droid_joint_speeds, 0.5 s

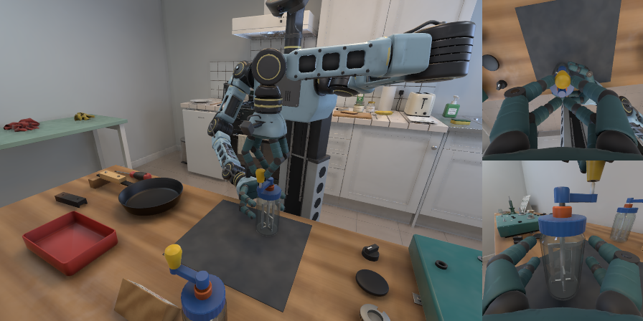R joints 30 7 -76 76 -2 14 123, 403 234 75, 26 97 0, 97 -26 0, 75, tips 19 -45 131, 19 45 131, -19 45 131, -19 -45 131. L joints 111 62 -110 115 -82 85 -24, 432 247 197, 0 0 -100, 25 -97 0, 19, tips 18 18 131, 19 -18 131, -19 -8 128, -19 9 128. Torso joints 768. Base. Camera 787 578 410, -60 -71 -37, -76 64 1

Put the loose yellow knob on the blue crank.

[0.00, 0.00, 0.00, 0.00, 0.00, 0.00, 0.00, 0.33, 0.000, 0.000, 0.000, 0.000, 0.000, 0.000, 0.000, 0.000, 0.000, 0.000, 0.000, 0.000, -0.02, 0.00, -0.01, 0.00, -0.02, -0.02, 0.01, 0.96, 0.000, 0.000, 0.000, 0.000, 0.000, 0.000, 0.000, 0.000, 0.000, 0.000, 0.000, 0.000, 0.000, 0.000, 0.000, 0.000]
